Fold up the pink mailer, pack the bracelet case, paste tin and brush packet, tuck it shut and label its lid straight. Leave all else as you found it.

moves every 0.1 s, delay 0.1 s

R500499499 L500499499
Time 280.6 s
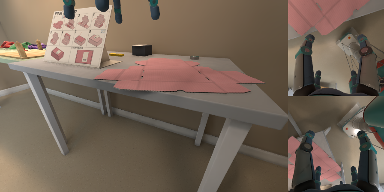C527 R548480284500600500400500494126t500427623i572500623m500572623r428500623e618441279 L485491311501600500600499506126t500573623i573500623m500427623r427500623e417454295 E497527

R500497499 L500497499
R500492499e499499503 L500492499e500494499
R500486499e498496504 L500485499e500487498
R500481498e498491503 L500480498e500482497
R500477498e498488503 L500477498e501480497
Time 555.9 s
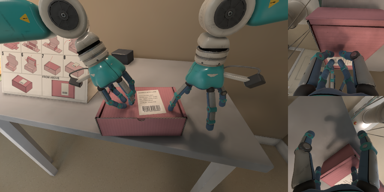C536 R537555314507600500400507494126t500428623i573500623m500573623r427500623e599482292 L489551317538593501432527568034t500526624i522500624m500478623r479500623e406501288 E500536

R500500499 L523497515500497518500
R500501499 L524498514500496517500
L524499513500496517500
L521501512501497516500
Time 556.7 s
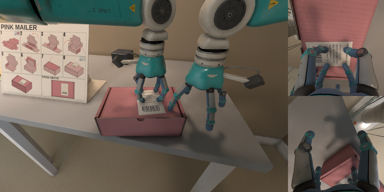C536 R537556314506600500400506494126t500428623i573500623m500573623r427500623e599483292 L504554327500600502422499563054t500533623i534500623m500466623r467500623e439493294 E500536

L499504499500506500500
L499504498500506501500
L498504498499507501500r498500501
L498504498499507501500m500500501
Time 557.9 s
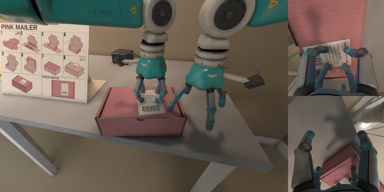C536 R537556314506600500400506494126t500428623i573500623m500573623r427500623e599483292 L504554327501600503434498575052t500533623i534500623m500468623r467500623e439492294 E500536

R501479499500499499500 L498491499499499501500t500499500i499500500m500500501r499500501
R502471497501498500500 L498491502500493500500m500500499
R504468495501496500500m500501500 L497496503501487499500m500501499r502500499
R509469491502492501500 L497506502501487500500r502500499
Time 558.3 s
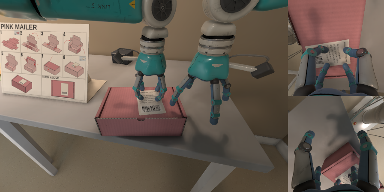C536 R537547314506600501401506492126t500428623i573500623m500572624r427500623e601477292 L503552327500600502429499571052t500533623i533500623m500467624r465500624e438491294 E500536

R513472488504488501500 L498512501501491500500
R517475485505485501500e523479488 L500509500
R518477484505484501500 L499504499
R518478485505484501500 L499497500
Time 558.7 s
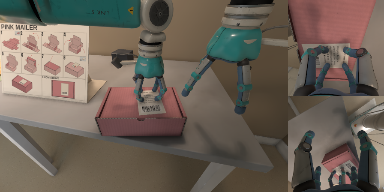C536 R543535309504600508404506474126t500428623i573500623m500573623r427500623e611468287 L503554328501600503422498562051t500532623i533500623m500468622r468500623e438493294 E500536

R517478485505484501500 L499491498
R516479485505485500500 L501491488
R514481487504488500500 L503496478500500500500
R508488492503493500500 L502506481
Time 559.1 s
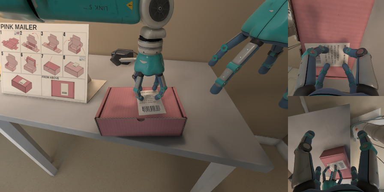C536 R550526303500599516412508453126t500428623i573500623m500573623r427500623e621462279 L503552325500600503422498562052t500532623i533500623m500467623r467500623e437492294 E500536

R503496497501497500500 L500512492
L500510498
L499504499
L499497499
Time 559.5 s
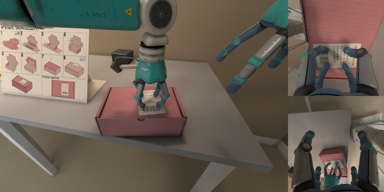C536 R552525302499598518414509449126t500428623i573500623m500573623r427500623e622462278 L503555321501600503422499562051t500532623i533500623m500468622r467500623e436494294 E500536

L500491497
L502490488
L503496478
L502507482
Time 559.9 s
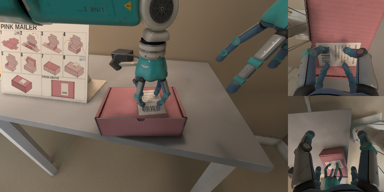C536 R551525302499598518414509450126t500428623i573500623m500573623r427500623e622461278 L504552318500600503422498562052t500532623i533500623m500467623r467500623e435493294 E500536

L501513492
L500510497
L499505498
R500499500 L499497499
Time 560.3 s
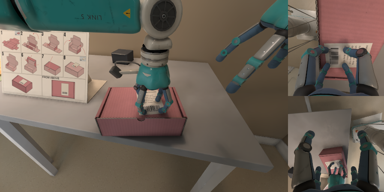C536 R551525302500598518414509450126t500428623i573500623m500573623r427500623e622462278 L504555315501600503422499562051t500532623i533500623m500468622r468500623e435495294 E500536

L499488499i500500501
L496475498
L490467496501500500500
L476470493502501500500
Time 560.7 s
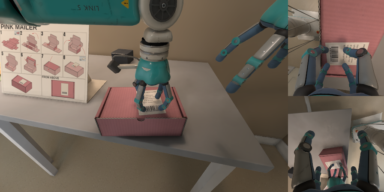C536 R551525302499598518414508450126t500428623i573500623m500573623r427500623e621461278 L503548314500600503422498562052t500532623i533500623m500467623r467500623e432491295 E500536

L463476490503502500500
L456480488503503500500
L455482487503503501500
L455482487503502501500
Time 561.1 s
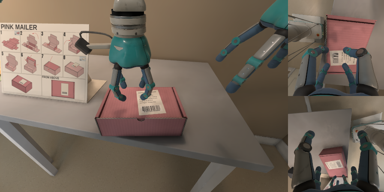C536 R551525302499598518414508450126t500428623i573500623m500573623r427500623e622461278 L487538310500600508424495565052t500532623i533500624m500467623r467500623e413487294 E500536

L455481487503502500500
L455481487503502500500
L455482487503503501500
L456482488503503501500
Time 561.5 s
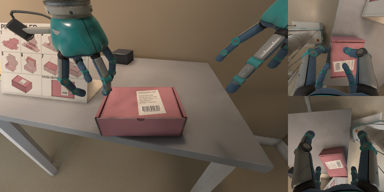C536 R551525302499598518414508450126t500428623i573500623m500573623r427500623e622461278 L467531305500599513426492567052t500532623i533500624m500467623r467500623e393482288 E500536

L458483488503502500500
L463485489502501500500
L471488492501501501500
L485493496501501501500
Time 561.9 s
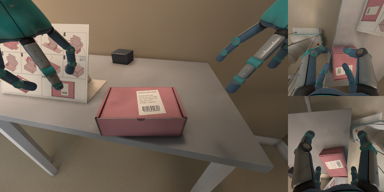C536 R551525302499598518414509450126t500428623i573500623m500573623r427500623e622461278 L450524300500599517428488568052t500532623i533500624m500467623r467500623e378476279 E500536

L496497498
hold
hold
hold
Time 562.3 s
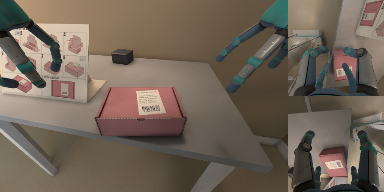C536 R551525302499598518414509450126t500428623i573500623m500573623r427500623e621461278 L448524299500598518429487569052t500532623i533500624m500467623r467500623e377476278 E500536

hold
hold
R500498498
hold
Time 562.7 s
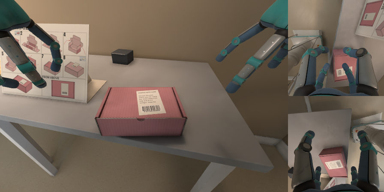C536 R551525302499598518414509450126t500428623i573500623m500573623r427500623e621461278 L448524300500598518429487569052t500532623i533500624m500467623r467500623e377476278 E500536

hold
hold
hold
hold
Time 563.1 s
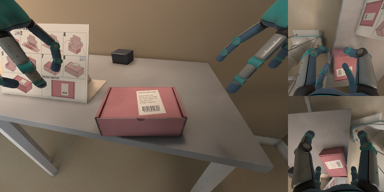C536 R551524301499598518414509450126t500428623i573500623m500573623r427500623e622461278 L448524300500598518429487569052t500532623i533500624m500467623r467500623e377476278 E500536

hold
hold
hold
hold
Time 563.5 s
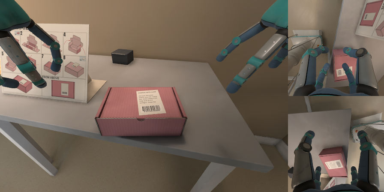C536 R551524301499598518414509450126t500428623i573500623m500573623r427500623e622461278 L448524300500598518429487569052t500532623i533500624m500467623r467500623e377476278 E500536

hold
hold
hold
hold
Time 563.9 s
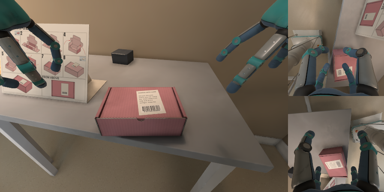C536 R551524301500598518414509450126t500428623i573500623m500573623r427500623e622461278 L448524300500598518429487569052t500532623i533500624m500467623r467500623e377476278 E500536

done
